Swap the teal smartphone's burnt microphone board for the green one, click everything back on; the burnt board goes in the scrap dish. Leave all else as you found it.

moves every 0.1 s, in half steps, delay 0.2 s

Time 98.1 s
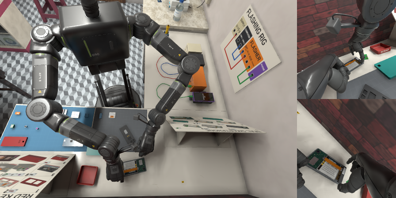C564 R483697241500600501520501402048t515504624i515590626m506544575r490540566l479539560e406639299 L502693264459587473501530595000t521455580i518452625m506457574r490459567l478462560e564633362

hold
R496498499 L496498501
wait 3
R495506503 L491504479
R495514503 L482508456
R493522502 L472512437
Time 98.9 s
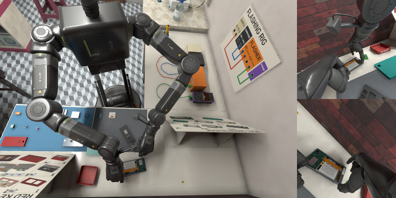C564 R483697241500600501520501402048t515504624i515590626m506544575r490540566l479539560e406639299 L502693264459587473501530595000t521455580i518452625m506457574r490459567l478462560e564633362

R494520500 L471514435
R496518501 L473516442498498500500
R498514501 L481518454
L490524475
L496526491
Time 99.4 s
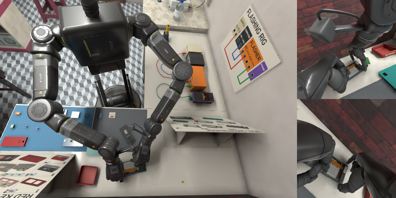C564 R482702240500600501520501402048t515504624i515590626m506544575r490540566l479539560e406642300 L495697250459587473501530595000t521456580i518452625m506457574r490459567l478462560e551634349

L500524502
L500516502
L498512501
L498512501
L500516502
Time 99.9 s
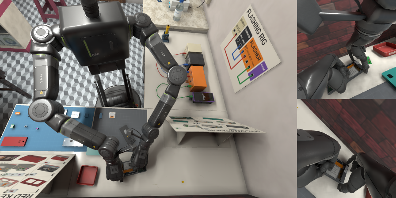C564 R482703241500600500520500402048t515504624i515590626m506544575r490540566l479539560e406642300 L495702248459587473501530595000t521456580i518452625m506457574r490459567l478462560e548637348

L499520504i499499500
hold
L499520504
Li499498501
hold
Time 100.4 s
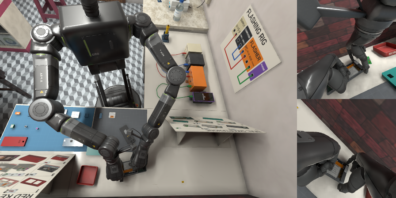C564 R482703241500600501520501402048t515504624i515591626m506544575r490540566l479539560e406642300 L494702248458586471501532595000t521456580i517453624m506457574r490459567l478462560e548639348

hold
hold
Li499497501
R500500500
hold
